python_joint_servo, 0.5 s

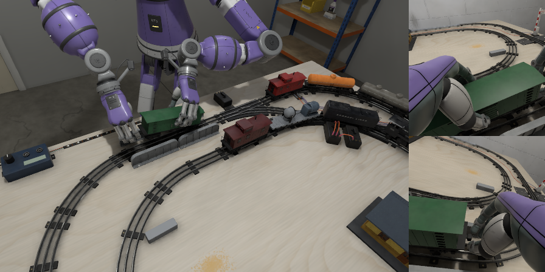R joints 120 7 -136 89 -138 16 -77, 519 94 81, -9 25 -96, 87 50 5, 14, tips 15 32 124, 21 61 125, 4 62 126, -13 62 122. L joints 34 56 -48 137 -2 -82 116, 427 191 89, 41 -32 -86, -73 -67 -9, 46, tips 14 -15 124, 21 -77 125, 4 -76 125, -13 -76 122. Torso joints 486. Camera 1046 378 642, -71 -10 -70, -20 98 7
right.servo_j([2.103, 0.130, -2.374, 1.553, -2.404, 0.278, -1.338])
right.gripper.move(0.014)
right.move_thumb(0.015, 0.032, 0.124)
right.move_index(0.021, 0.061, 0.125)
right.move_middle(0.004, 0.062, 0.126)
right.move_ring(-0.013, 0.062, 0.122)
left.servo_j([0.599, 0.985, -0.840, 2.385, -0.028, -1.424, 2.029])
left.gripper.move(0.046)
left.move_thumb(0.014, -0.015, 0.124)
left.move_index(0.021, -0.077, 0.125)
left.move_middle(0.004, -0.076, 0.125)
left.move_ring(-0.013, -0.076, 0.122)
torso.move(0.486)

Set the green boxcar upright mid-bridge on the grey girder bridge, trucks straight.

right.servo_j([2.083, 0.153, -2.345, 1.552, -2.385, 0.281, -1.393])
right.move_index(0.021, 0.062, 0.125)
right.move_middle(0.004, 0.061, 0.126)
left.servo_j([0.577, 0.995, -0.836, 2.384, -0.049, -1.392, 2.056])
left.gripper.move(0.032)
left.move_thumb(0.016, -0.042, 0.118)
left.move_index(0.021, -0.061, 0.122)
left.move_middle(0.004, -0.069, 0.123)
left.move_ring(-0.012, -0.072, 0.121)
